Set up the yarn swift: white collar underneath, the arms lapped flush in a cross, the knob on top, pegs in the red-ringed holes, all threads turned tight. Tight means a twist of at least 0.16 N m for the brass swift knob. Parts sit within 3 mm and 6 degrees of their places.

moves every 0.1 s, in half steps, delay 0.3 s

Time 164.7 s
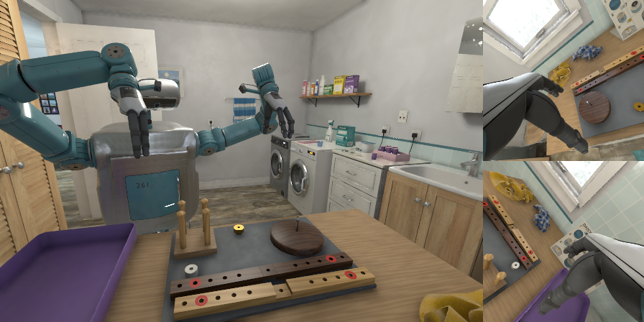C514 R445527373500600500549500413096t515488623i521606624m504606625e365499372 L533526433500600500451500587096t515512623i521394624m504394625e533523509

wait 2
R500496500
R500492500e504498499 L500502500e499496504
R499486503e503496497 Le498492507
R499484503e502490499 Le499490509
R501480502e501486502 L500502500e499490509
R500478500e501482504 Le497486511
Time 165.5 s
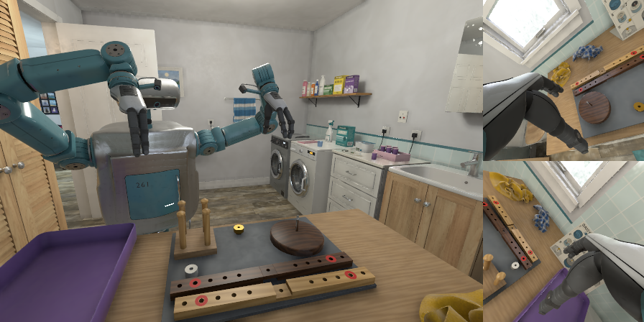C514 R445526372500600500549500413096t515488623i521606624m504606625e365499372 L533526433500600500451500587096t515512623i521394624m504394625e533522510

R500474500e501480504 Le498484513
R500470500e499476504 Le498482513
R500466500e500472506 L500502500e497480516
R500464500e498470507 Le497478516
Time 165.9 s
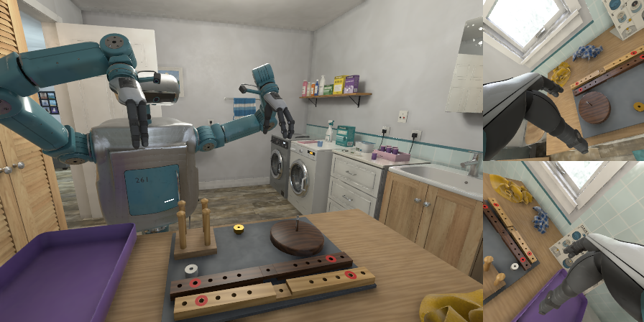C514 R444521373500600500549500413096t515488623i521606624m504606625e366496373 L533526433500600500450500587096t515512623i521394624m504394625e532520512

R500462500e498468507 Le497476516
R500460500e498464507 Le497474516
R500458500e499462509 Le495472518
R500458500e499462509 Le495472516
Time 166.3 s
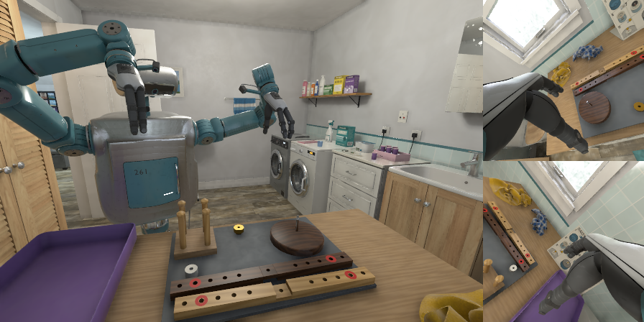C514 R444514373500600500549500413096t515488623i521606624m504606625e366491374 L533526433500600500451500587096t515512623i521394624m504394625e532516515

R500456500e499462509 Le497474516
R500454500e499460509 Le496472514
R500454500e499460509 Le496470514
R500454500e500460508 Le496470514
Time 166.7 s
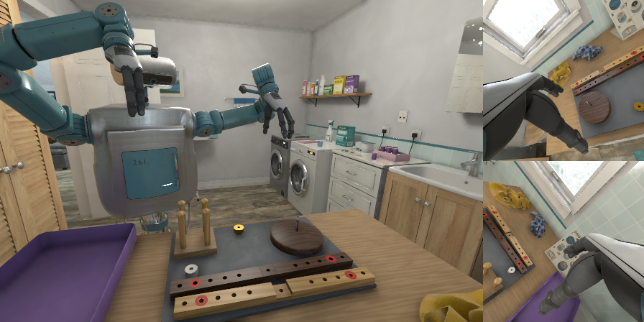C514 R444505373500600500549500413096t515488623i521606624m504606625e366483376 L533526433500600500451500587096t515512623i521394624m504394625e531510518

R502454499e500458508 Le496468514
R502454499e499456509 Le496466514
R499454498e498458507 Le495466512
R499456498e498460507 Le495466512
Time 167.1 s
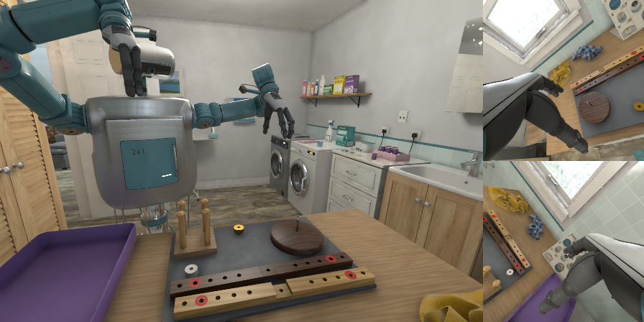C514 R444495373500600500549500413096t515488623i521606624m504606625e366474378 L533526433500600500451500587096t515512623i521394624m504394625e530504521

R500458500e500460506 Le497468509
R500458500e500460506 L500498500e497466509
R500460500e497460505 Le497466509
R500464500e497462505 Le496464508
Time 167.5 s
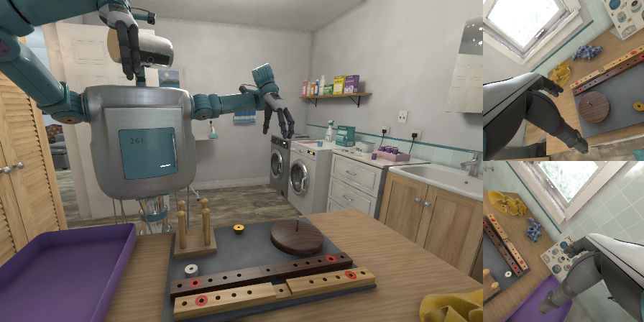C514 R444486373500600500549500413096t515488623i521606624m504606625e366465379 L533526433500600500451500587096t515512623i521394624m504394625e529497524

R500466500e499464503 L500500500e498466507
R501470497e499466503 Le497468505
R502472499e499470503 Le497472505
R500476500e501476502 Le499478503
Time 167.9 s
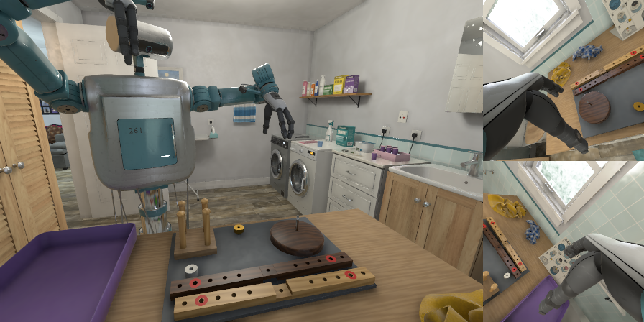C514 R444477373500600500549500413096t515488623i521606624m504606625e365457380 L533526433500600500450500587096t515512623i521394624m504394625e528489526

R500478500e501480502 L500498500e499482503
R500482500e501484502 Le499484503
R500486500e500488500 Le500488500
R500488500
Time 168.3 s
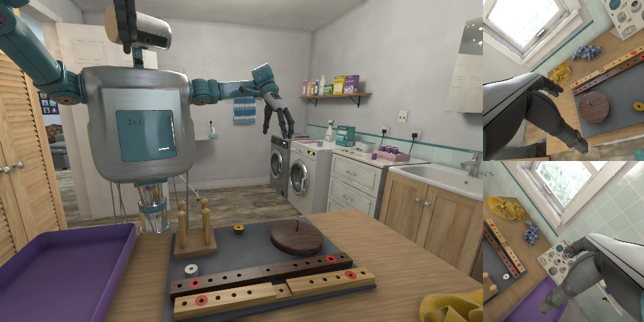C514 R445471373500600500549500413096t515488623i521606624m504606625e365450381 L533526433500600500450500587096t515512623i521394624m504394625e528483527

hold
hold
hold
R500498500
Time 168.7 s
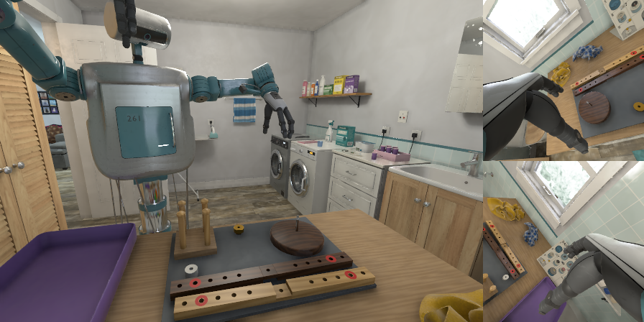C514 R445469373500600500549500413096t515488623i521606624m504606625e365448381 L533526433500600500451500587096t515512623i521394624m504394625e528481527

B499501497
B497505488
B495509477
B493514467
B490518458
B488522449
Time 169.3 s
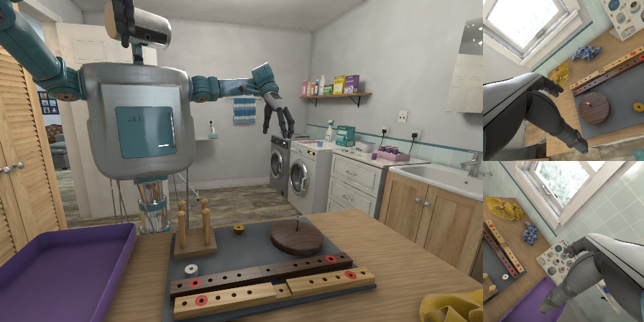C514 R443469373500600500548500412096t515488623i521606624m504606625e364448383 L532526431500600500452500588096t515512623i521394624m504394625e529481526

B487525441
B486527434
B485529429
B484532425
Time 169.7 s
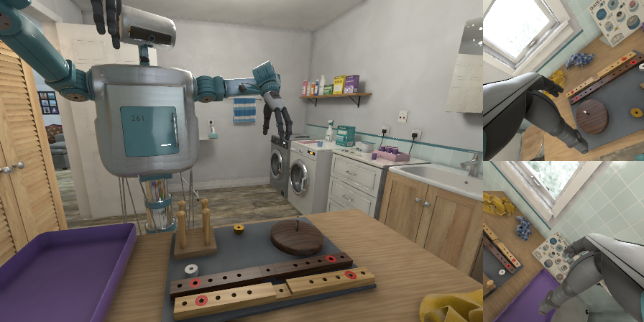C514 R436469374500600500539500408096t515488623i521606624m504606625e357448395 L530526424500600500461500592096t515512623i521394624m504394625e538481517

B483533422
B483533421
B484533422
B484532424
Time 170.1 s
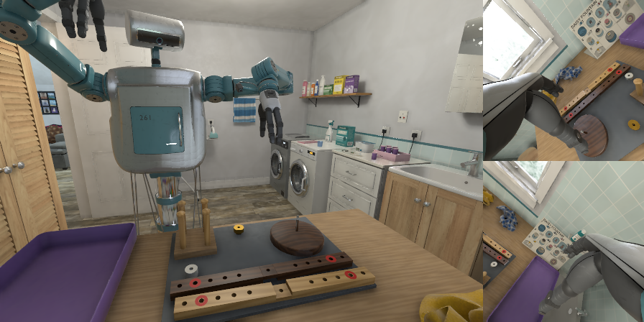C514 R419469382500600500516500401096t515488623i521606624m504606625e348448417 L522526408500600500484500599096t515512623i521394624m504394625e551481498

B485530427
B486528432
B487526439
B488523446
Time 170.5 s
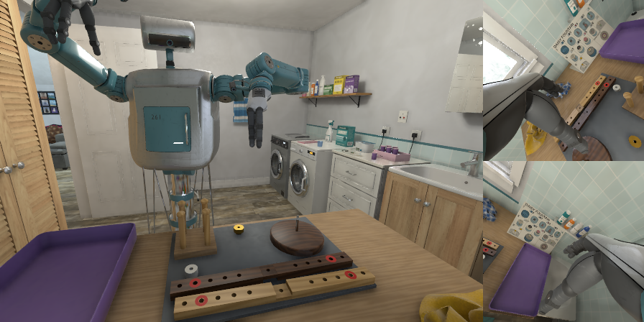C514 R405468393500600500492500400096t515488623i521606624m504606625e344448444 L511526394500600500507500600096t515512623i521394624m504394625e560481474

B489519454
B491515463
B494511474
B497506484
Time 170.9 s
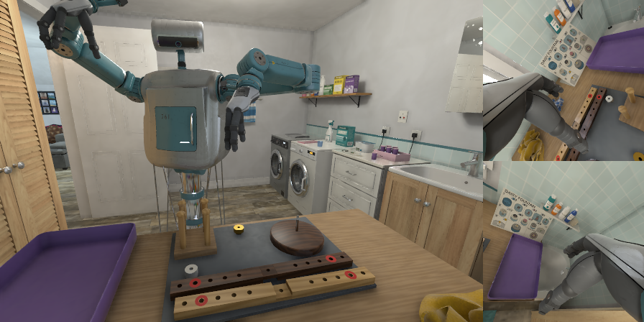C514 R395468404500600500474500404096t515488623i521606624m504606625e345448466 L500526385500600500526500596096t515512623i521394624m504394625e563481454

hold
hold
hold
hold
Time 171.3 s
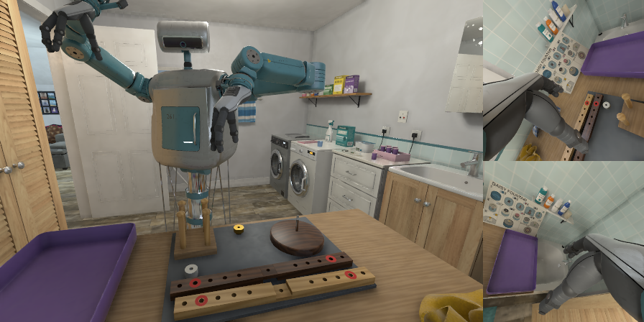C514 R392468410500600500465500406096t515488623i521606624m504606625e347448476 L494526381500600500535500594096t515512623i521394624m504394625e563481445

hold
hold
hold
hold
